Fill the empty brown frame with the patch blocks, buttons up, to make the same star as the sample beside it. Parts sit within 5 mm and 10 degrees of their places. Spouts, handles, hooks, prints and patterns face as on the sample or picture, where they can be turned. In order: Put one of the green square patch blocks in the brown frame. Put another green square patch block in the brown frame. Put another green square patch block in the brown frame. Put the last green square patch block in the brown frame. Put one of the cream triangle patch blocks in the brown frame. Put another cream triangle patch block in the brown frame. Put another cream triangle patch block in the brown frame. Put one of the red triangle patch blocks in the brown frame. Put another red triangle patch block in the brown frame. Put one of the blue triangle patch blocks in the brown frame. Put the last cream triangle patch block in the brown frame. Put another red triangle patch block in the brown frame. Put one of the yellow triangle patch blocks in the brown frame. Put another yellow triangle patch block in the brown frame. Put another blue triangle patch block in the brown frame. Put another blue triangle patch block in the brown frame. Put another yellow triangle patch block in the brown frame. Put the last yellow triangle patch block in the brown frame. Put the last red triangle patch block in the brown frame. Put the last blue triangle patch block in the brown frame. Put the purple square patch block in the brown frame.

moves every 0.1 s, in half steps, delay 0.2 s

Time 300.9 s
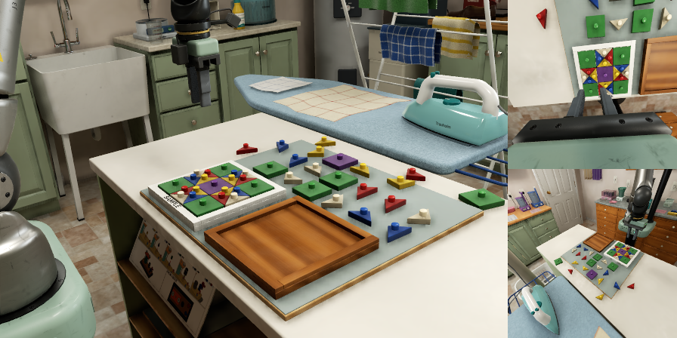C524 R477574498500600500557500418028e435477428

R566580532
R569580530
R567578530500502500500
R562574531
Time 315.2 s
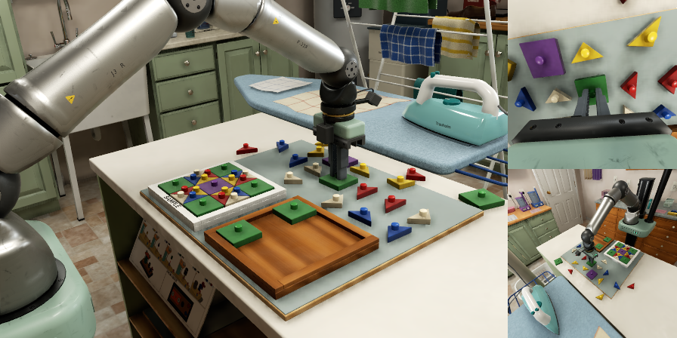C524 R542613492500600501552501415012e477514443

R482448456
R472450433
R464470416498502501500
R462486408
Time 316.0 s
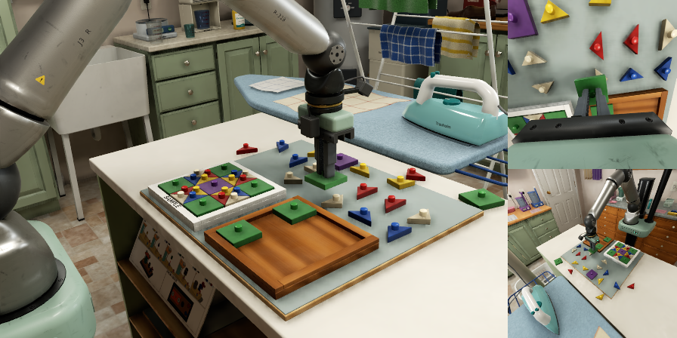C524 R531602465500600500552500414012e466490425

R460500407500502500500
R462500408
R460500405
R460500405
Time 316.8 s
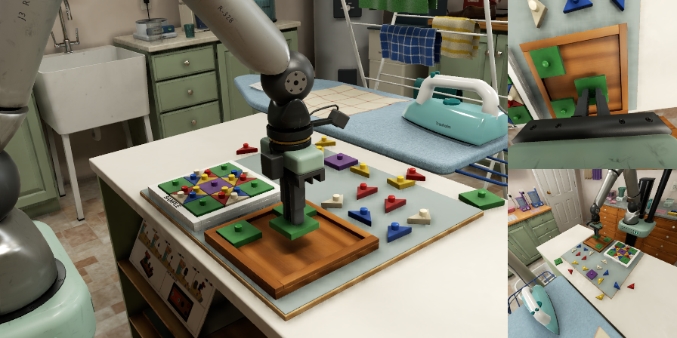C524 R513602422500600501551500414012e453477405

R489508472500502500500
R497506489
hold
hold
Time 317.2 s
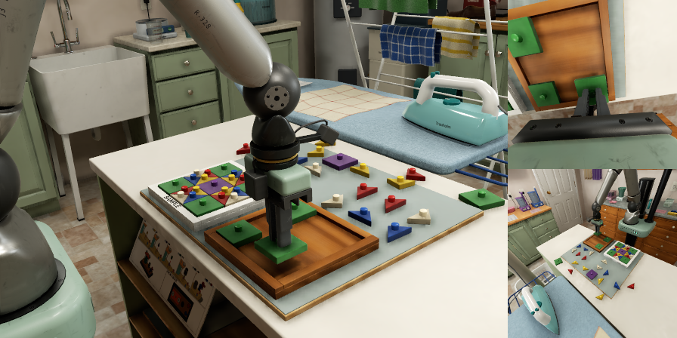C524 R509603413500600501550500414012e451476402

hold
R500512500498500500500
R500524500
R500528498
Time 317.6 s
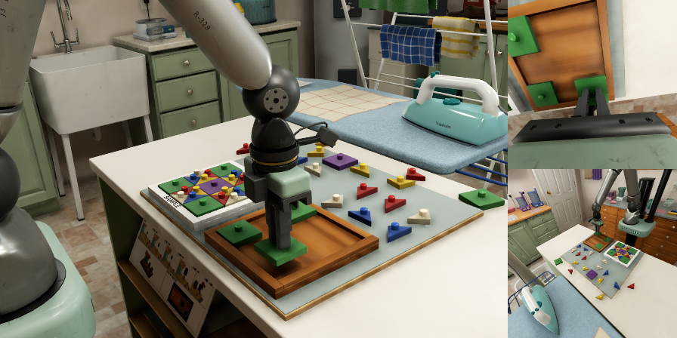C524 R509604413500600500550500413012e452476402

R499526496
R499518496
R501510496500500500516
R500504498
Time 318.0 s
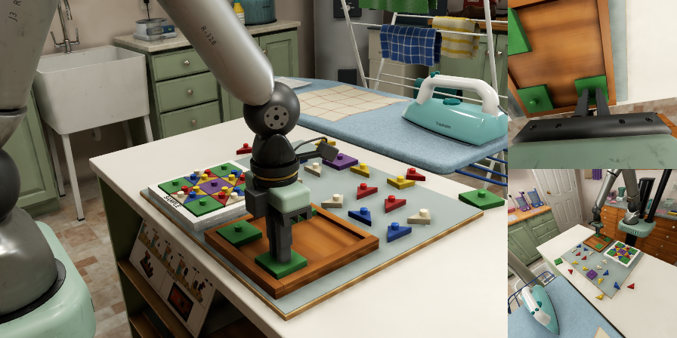C524 R509610412500600500550499413012e456478403

R500502500
hold
R500498500
R506490501500500498500
R514484508501502496500
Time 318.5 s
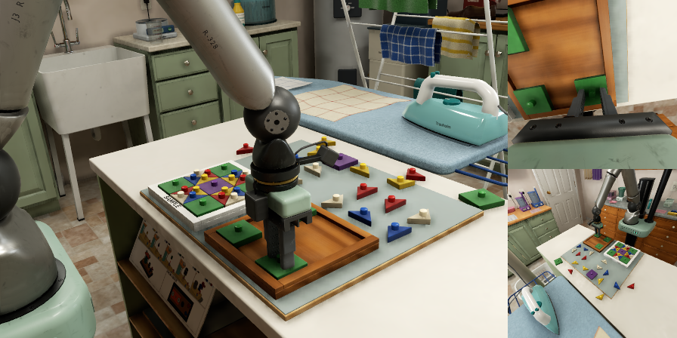C524 R509610412500600500550500413028e457478403

R542482523504504493500
R569484538507504487500
R586492549508504486500
R594498553506504485500
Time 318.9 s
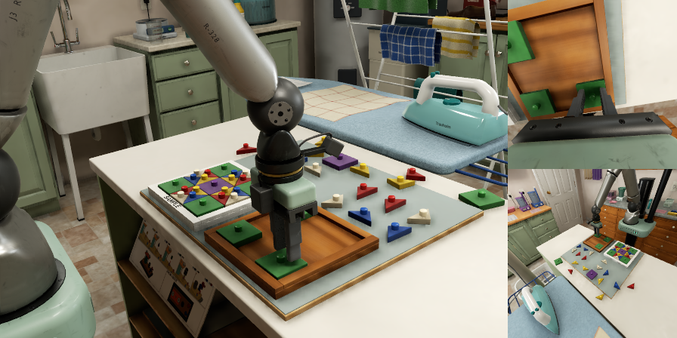C524 R516607415505600502548499413028e457479404

R597500556506506485500
R598500554506506485500
R598500554506504485500
R598498554508504486500
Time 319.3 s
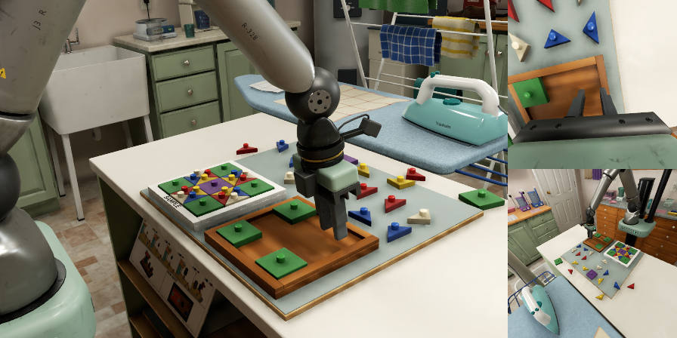C524 R537606427516599506545498411028e466485409

R598498554508506486500
R598498554506506485500
R597500556506504485500
R598498554508504484500
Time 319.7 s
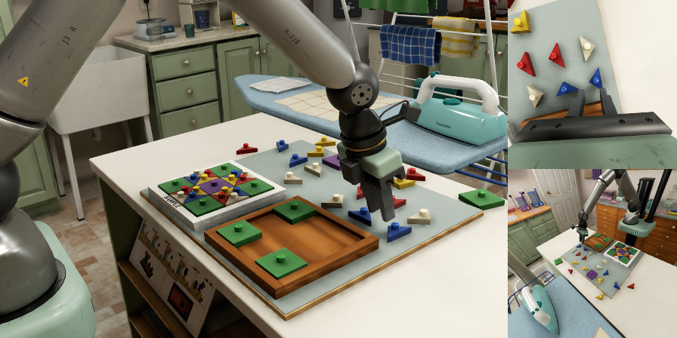C524 R558606440526596510541499409028e476495415

R598498552508506484500
R598498554506506485500
R598498554506504485500
R598500552506504483500
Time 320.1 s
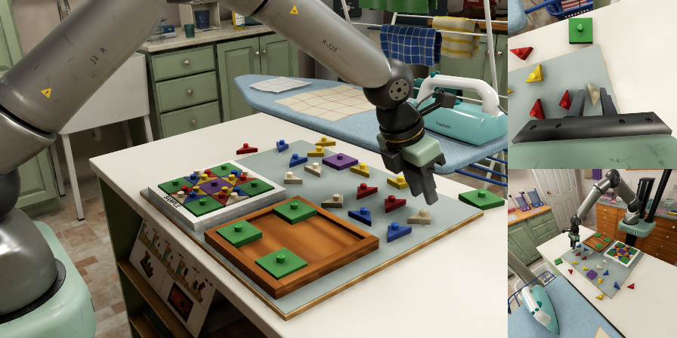C524 R580606452537592514538499407028e485508421

R594510551506506483500
R585518549506506485500
R563520535507504487500
R541518519505504489500
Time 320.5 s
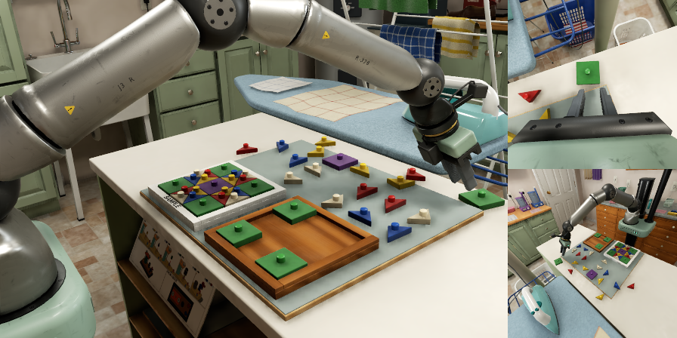C524 R601607464547587516534499406028e494527427

R521510507502502492500
hold
hold
hold
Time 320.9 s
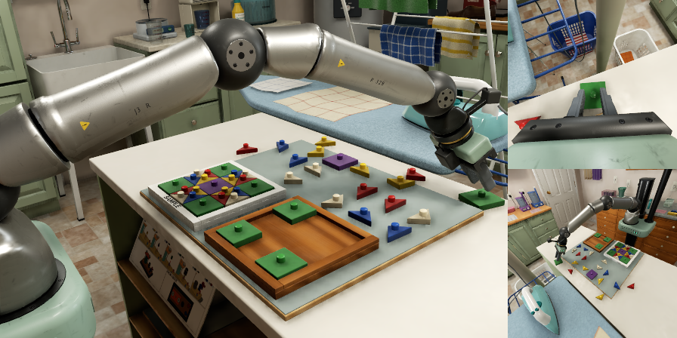C524 R608610468553583518532500405028e496534429

hold
hold
R500500498
hold
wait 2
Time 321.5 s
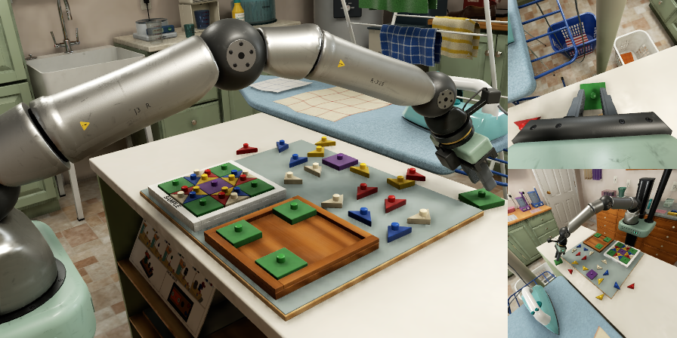C524 R608610468553583518532500405028e496534428

R500512500
R500522500
R500522500
R500516500
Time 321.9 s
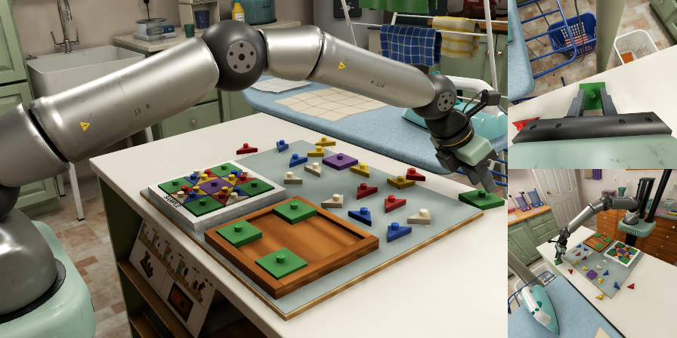C524 R608612468553583518532500405028e496535429

hold
hold
R500500500502500500472
hold
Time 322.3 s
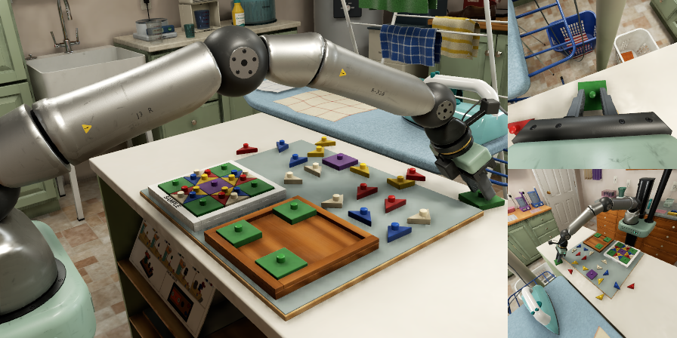C524 R608615468553583518532500405028e496536429

hold
hold
R500498500
R500488500
R497472497
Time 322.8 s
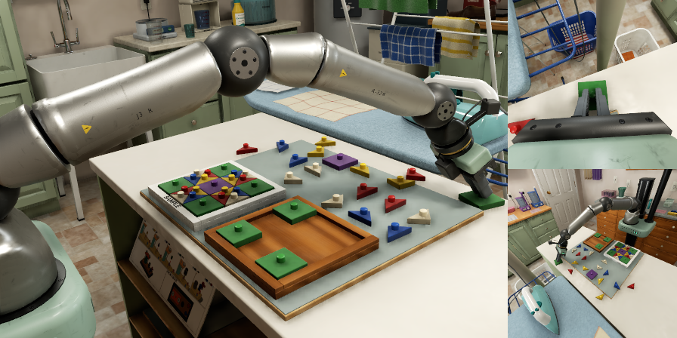C524 R608615468553583518532501405012e497536428

R482450489500498500500
R462438480500494500500
R436446469500492500500
R415466460500490502500
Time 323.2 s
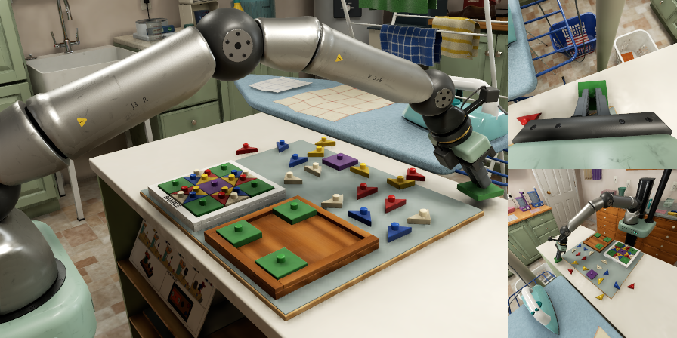C524 R604605465553583520534501406012e493524426

R408484456498490501500
R407496453500490500500
R407502453500490500500
R407500451500490502500
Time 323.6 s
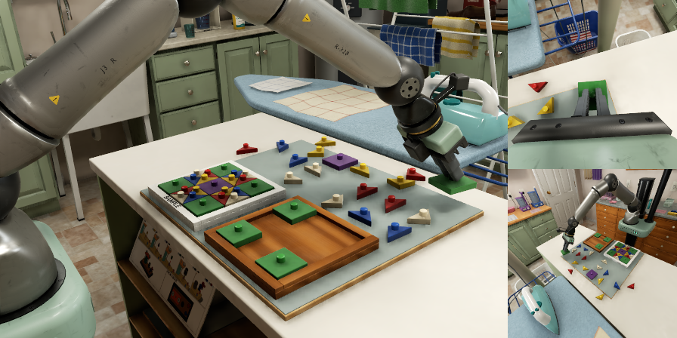C524 R585600456552582523541500409012e483503416

R409500454500490502500
R409502454500492502500
R409502454500492502500
R409500454500490502500
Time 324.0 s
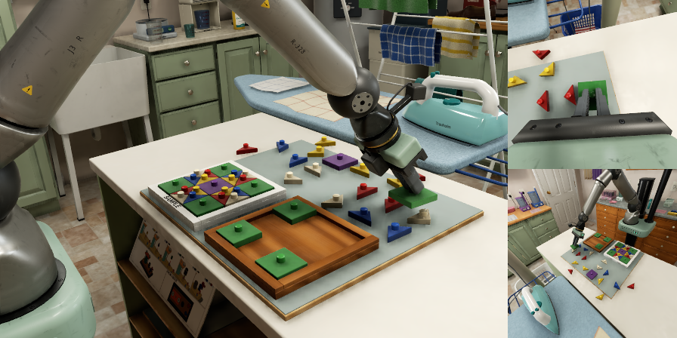C524 R564600445550583526547500412012e474490403

R409500454500490500500
R411502454500490500500
R421504461500490502500
R438506469501492502500
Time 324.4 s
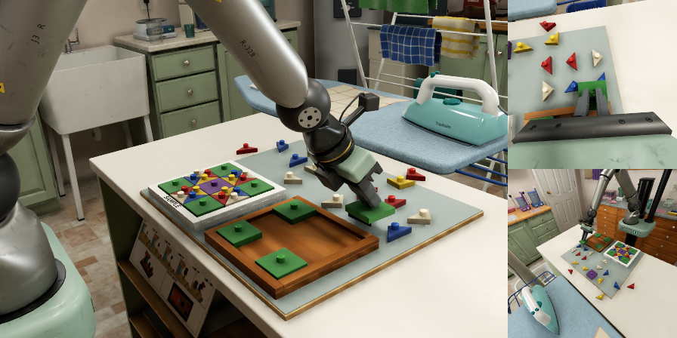C524 R544600435548583530554499416012e465482389

R463508482502494500500
R484508492500496500500
R495506497
hold
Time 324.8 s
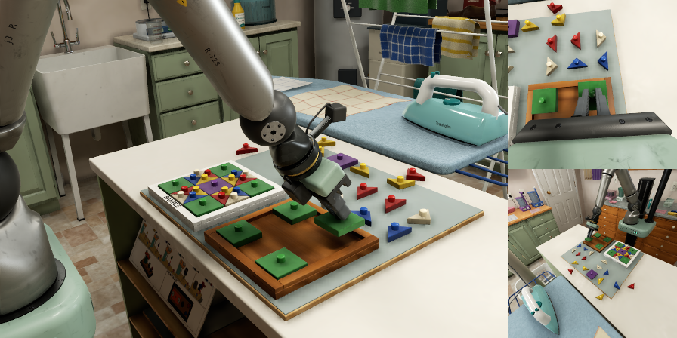C524 R534602430546583532558500418012e461481381

hold
hold
R500512500
R500524500
R504528501
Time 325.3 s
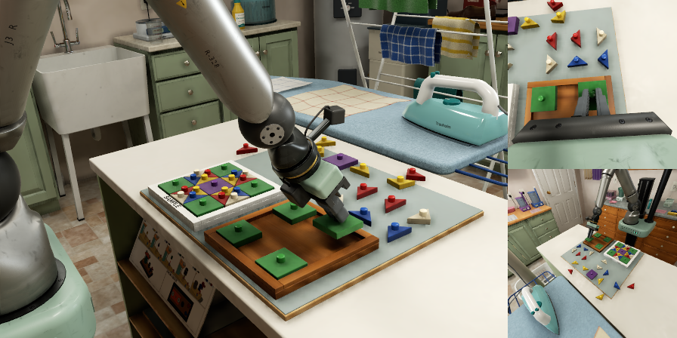C524 R534602430546583532558500418012e462481381

R504526499
R504518499
R504510499500500500516
hold
